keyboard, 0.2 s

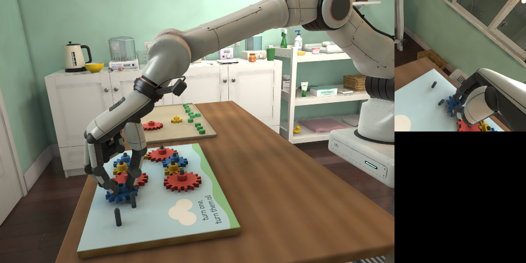R -177 294 568, 0 100 -2, -95 0 -32, 13, tips 22 48 177, 34 83 178, 9 82 178, -15 61 80, -31 59 72. Base. Camera 348, -2 31 95, 100 5 0

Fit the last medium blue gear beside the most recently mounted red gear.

> f5 x13
